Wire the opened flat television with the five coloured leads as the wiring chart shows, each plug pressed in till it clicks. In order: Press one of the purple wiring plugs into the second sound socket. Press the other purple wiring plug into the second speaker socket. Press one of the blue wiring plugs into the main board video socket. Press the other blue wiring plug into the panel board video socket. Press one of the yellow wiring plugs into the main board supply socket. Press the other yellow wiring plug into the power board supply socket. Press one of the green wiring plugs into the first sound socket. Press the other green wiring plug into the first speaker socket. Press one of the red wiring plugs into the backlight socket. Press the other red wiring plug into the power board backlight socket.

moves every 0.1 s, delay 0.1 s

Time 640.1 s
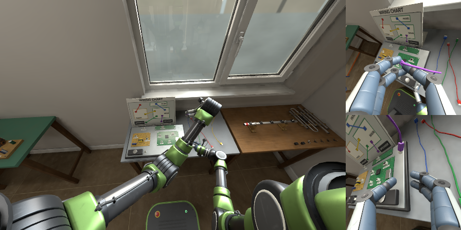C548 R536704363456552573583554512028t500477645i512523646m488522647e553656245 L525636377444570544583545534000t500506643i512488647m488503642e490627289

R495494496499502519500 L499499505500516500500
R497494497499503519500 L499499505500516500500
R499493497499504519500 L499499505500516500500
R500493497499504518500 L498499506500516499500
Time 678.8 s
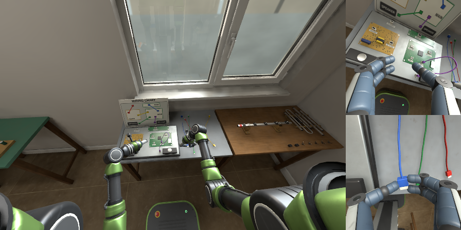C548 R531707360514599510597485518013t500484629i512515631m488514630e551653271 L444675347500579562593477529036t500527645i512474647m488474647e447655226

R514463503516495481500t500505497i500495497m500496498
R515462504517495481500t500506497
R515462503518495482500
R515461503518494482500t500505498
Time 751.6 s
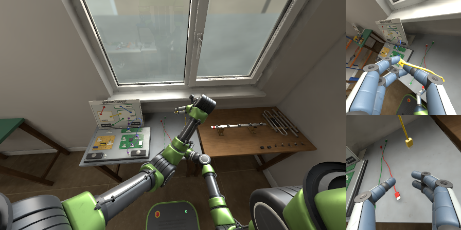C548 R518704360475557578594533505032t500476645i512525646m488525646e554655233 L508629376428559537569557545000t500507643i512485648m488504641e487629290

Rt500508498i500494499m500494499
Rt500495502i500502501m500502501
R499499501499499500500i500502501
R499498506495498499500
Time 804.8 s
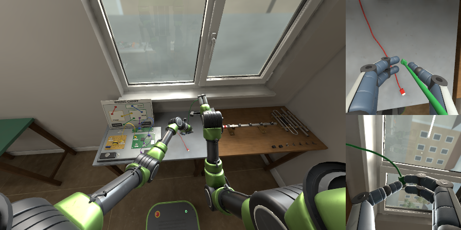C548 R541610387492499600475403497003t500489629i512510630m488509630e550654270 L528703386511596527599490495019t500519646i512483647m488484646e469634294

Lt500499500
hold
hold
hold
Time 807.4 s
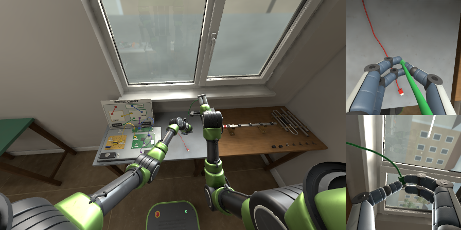C548 R541610387492499600475403497003t500489629i512510630m488509630e550654270 L528703386509596528600491499000t500506642i512488647m488502641e469635294

hold
Li500529484
hold
R500501498 L498497498
R504511497 L493489496
R509521497 L487483493500499501500
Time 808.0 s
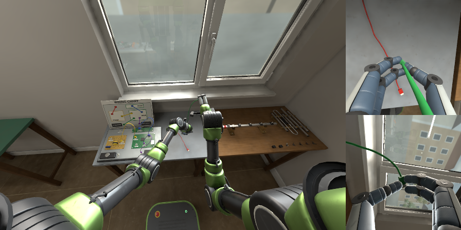C548 R542611387492499600475403497003t500489629i512510630m488509630e550654269 L527702386509596528600491499000t500506642i512488647m488503642e469635293

R516526496499501502500 L480483487501494505500t500479488i500530483
R522525495499502504500 L476488482501488510500
R524520495499503506500 L473492478502482513500
R524517495500503508500 L472493479503480514500
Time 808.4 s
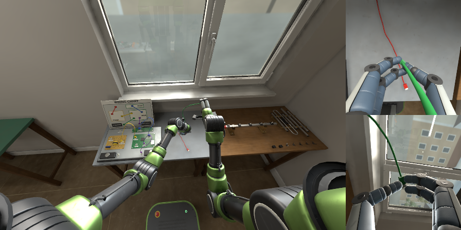C548 R547618386493500600477403498003t500489629i512510630m488509630e552655264 L522698382502596529600497506000t500506642i512488647m488503642e467639288

R521515495500503509500 L472489481506479513500
R518516495500503510500 L473481486509479512500
R513519494500503511500 L478467495513482511500
R509525494501504513500 L482454502515487509500
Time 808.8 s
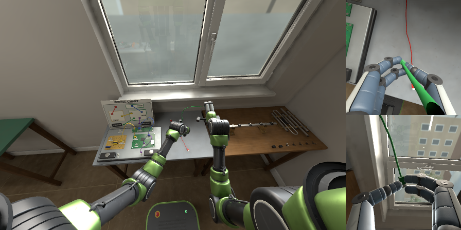C548 R553623385497500600487401499003t500489629i512510630m488509630e553656260 L513695377482593533596509528000t500506642i512488647m488503642e465645279

R507534495501507516500 L486447504513492508500
R508544496501510519500 L487449502509495508500
R509551496501513521500 L486455497505497508500
R509557495500514522500 L485462493501497509500t500480489i500531482
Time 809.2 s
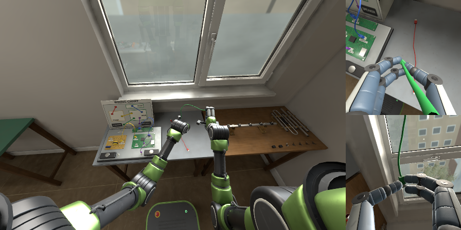C548 R556634385504499600504400499003t500489629i512510630m488509630e554656253 L508679379471586542592513538000t500506642i512489647m488503642e465646275

R508562494498513522500 L483469488498497510500
R505565493496512521500 L483474486495497512500
R500565494493509522500 L484476487495497514500
R494560496491506523500 L488474490495497514500
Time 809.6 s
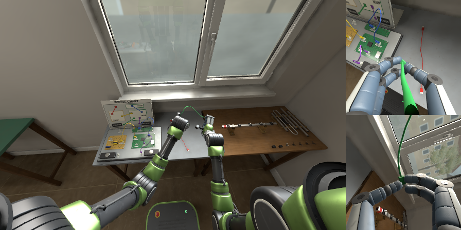C548 R559656383519505598530405499003t500489629i512510630m488509630e554656244 L502669375459582539588525540000t500507643i512489647m488503642e467646276

R489552497491502524500 L493471493497497514500
R485543498492500524500 L498467497499498512500
R483536497493499525500 L503464499501498511500
R482531497493499525500 L506461500502498509500
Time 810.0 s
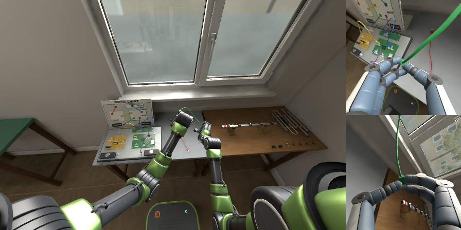C548 R556672382518519597553416507003t500489629i512510630m488509630e553656244 L501659374447577536583538542000t500507643i512489647m488503642e471643280

R482528496493499525500 L508460501502498508500
R482527496493499525500 L509458501503499507500
R482528496492500525500 L510458501503499506500
R482528495492500525500 L511457501504499505500
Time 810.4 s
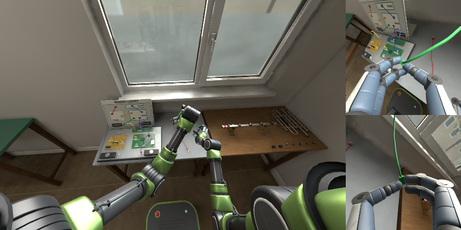C548 R551680382512529595572431512003t500489629i512510630m488509630e553656244 L503648374441572537579543544000t500507643i512489647m488503642e475639283

R482529495491500525500 L513458501504498505500
R481529496490500524500 L514461501503498505500i500531481
R479527497488499524500 L515465500502498506500
R477524498488498523500 L516467501501499506500
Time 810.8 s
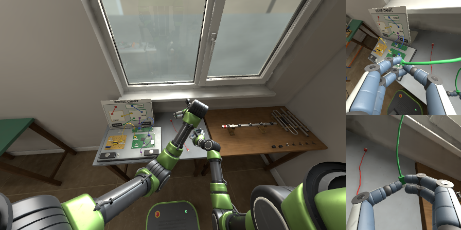C548 R544691380502542591588457518003t500489629i512510630m488509630e553656247 L508635375436566538576546547000t500507643i512489647m488503642e483633287

R476520499487496523500i500494496 L516470501501499506500
R475517500487495522500 L518472501501500506500
R475512500488494520500 L518475500500500505500
R477509500489494518500 L517477501500500505500t500480490i500531481
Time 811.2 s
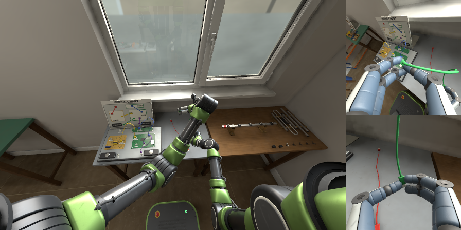C548 R536697380487553584595482526003t500489629i512510630m488509630e554656252 L513626376431562538572550548000t500507643i512489647m488503642e489627290

R480506499491494515500 L515480501
R484503500493495512500 L512484500501500503500
R490501499495496508500
L503494499t500474483i500526487
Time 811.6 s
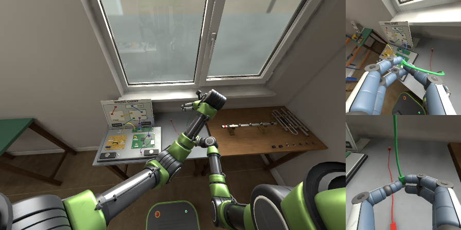C548 R531699380475557579595497532003t500489629i512510630m488509630e554656256 L517621376429559538570553548000t500508644i512490646m488504642e493623292

R497499499499499502500
R498499499 L500499499500500500500
L499499499
hold
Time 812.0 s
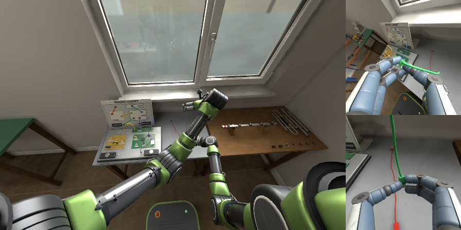C548 R530699380472557577594501533003t500489629i512510630m488509630e554656257 L518620376429559539570553548000t500506642i512488647m488504642e494622292

Ri500495497m500494496
Rt500499504i500500502m500500502
Rt500476517i500525517m500525517
Rt500448519i500541520m500546521
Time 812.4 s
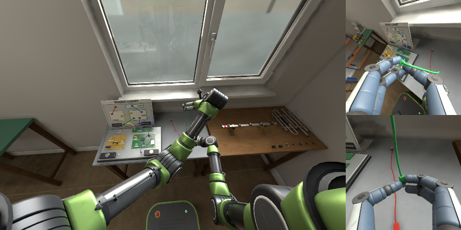C548 R530699380472557577594501533014t500484636i512515636m488514636e554656257 L518620376429559539570553548000t500506642i512488647m488504642e494621292

Rt500443510i500552512m500552512
Rt500460500i500543500m500542500
Ri500525496m500523496
Rt500493498m500511497
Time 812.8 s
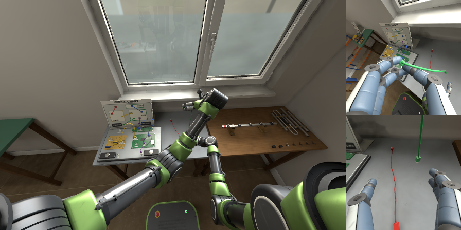C548 R530699380472557577594501533126t500427647i512570648m488570648e554656257 L518620376429559539570553548000t500506642i512488647m488504642e494621292

hold
hold
R497501493500503503500t500504500i500496500m500496500
R495503487499505507500t500512500i500488500m500488500
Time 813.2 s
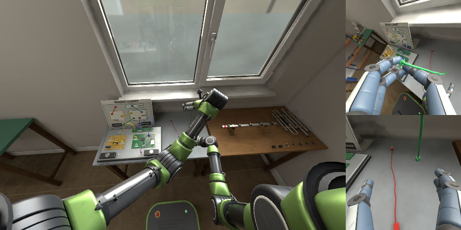C548 R530699380472557577594501533126t500425646i512573647m488574647e554656257 L518620376429559539570553548000t500506642i512488647m488504642e494621292

R493505478497509512500i500488500m500489500
R492507472496512515500t500510499i500489499m500490499 L499499498
R492508467495515517500t500510499i500489499m500490499
R494508465495516518500t500511500i500489500m500489500
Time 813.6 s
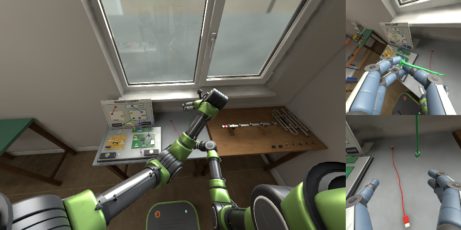C548 R528701373473556578596516522098t500441646i512556646m488557647e553656248 L518620376429559539570553548000t500506642i512488647m488504642e494622292

R496508466495515518500t500512500i500487500m500488500
R498507468495514516500t500512500i500487500m500488500
R499507473495512513500t500511500i500488500m500488500
R499505478496510510500t500512500i500488500m500488500
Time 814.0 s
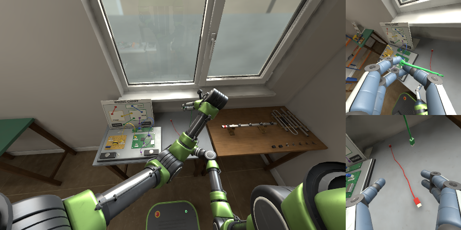C548 R527703364475556579595532507073t500454646i512543646m488545647e553656239 L518620376429559539570553548000t500506642i512488647m488504642e494621292

R500503485497506507500t500512500i500488500m500488500
Rt500512500i500488500m500488500
Rt500512500i500488500m500488500
Rt500503500i500498500m500498500
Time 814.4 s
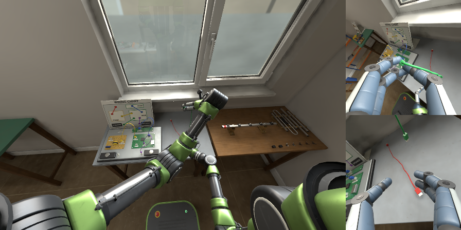C548 R528704360476557579592539499040t500470646i512527646m488529647e553655233 L518620376429559539570553548000t500506642i512488647m488504642e494621292

Rt500514496i500490498m500490498
Rt500503500i500499500m500498500
Rt500512497i500490498m500490498
Rt500499502i500500501m500499501
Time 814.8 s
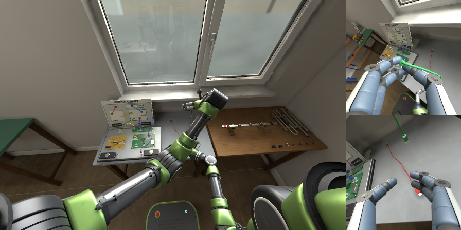C548 R528704360476557579592539499026t500479644i512521646m488523646e553655233 L518620376429559539570553548000t500506642i512488647m488504642e494621292

Rt500505499i500495499m500495499
Rt500496501i500503501m500502501
Rt500497501
Rt500496501m500502501
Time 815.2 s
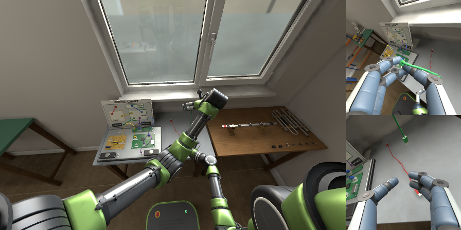C548 R528704360476557579592539499025t500479645i512520646m488521646e553655233 L518620376429559539570553548000t500506642i512488647m488504642e494621292

hold
hold
hold
hold
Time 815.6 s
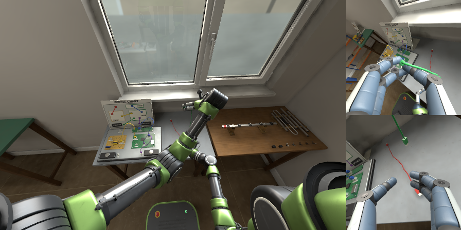C548 R528704360476557579592539499027t500477645i512522646m488522647e553655233 L518620376429559539570553548000t500506642i512488647m488504642e494621292

hold
hold
hold
hold
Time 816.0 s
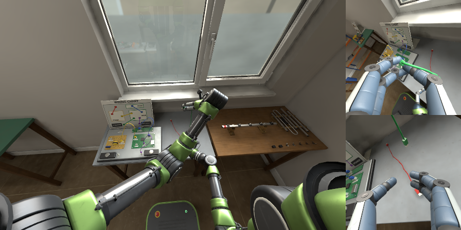C548 R528704360476557579592539499027t500477645i512522646m488522647e553655233 L518620376429559539570553548000t500506642i512488647m488504642e494621292

hold
hold
hold
hold
